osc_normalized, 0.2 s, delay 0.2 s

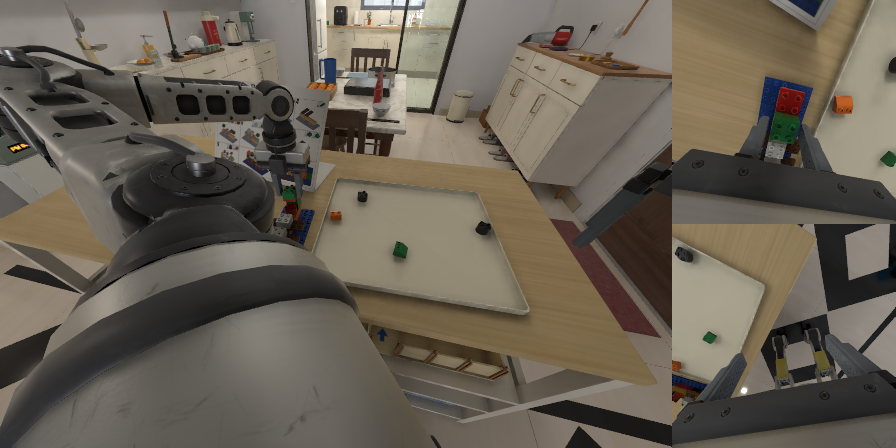R 402 27 263, 0 0 -100, 0 -100 0, 110. L 195 537 106, 0 0 -100, 80 -60 0, 42. Base. Head 62 44. Camera 79 72 445, 34 63 -70, 88 -47 0

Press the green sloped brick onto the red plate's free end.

[0.000, 0.000, 0.000, 0.000, 0.000, 0.000, -1.00, 0.137, -0.168, 0.084, 0.001, -0.001, -0.293, 0.24, 0.000, 0.000, 0.000, 0.000, 0.000]
